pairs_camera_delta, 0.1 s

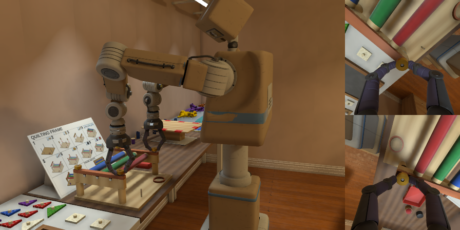R -87 158 1357, 3 98 18, -100 2 6, 21, tips 0 -19 145, 0 19 146. L -200 213 1084, 3 98 18, 91 -10 39, 21, tips 0 19 144, 0 -19 146. Base. Camera 548, -3 -98 -18

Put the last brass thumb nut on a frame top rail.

R: position x=+1 y=+1 z=+1 rotation rx=+0.7 ry=+21.6 rz=+3.9 grip=-15 thumb thumb_x=+0 thumb_y=+12 thumb_z=-5 index index_x=+0 index_y=-17 index_z=-7 | L: position x=+0 y=+1 z=+2 rotation rx=+1.0 ry=+21.9 rz=+3.8 grip=-15 thumb thumb_x=+0 thumb_y=-11 thumb_z=-4 index index_x=+0 index_y=+17 index_z=-6 | base forward=+0 left=+0 turn_left=+0.0
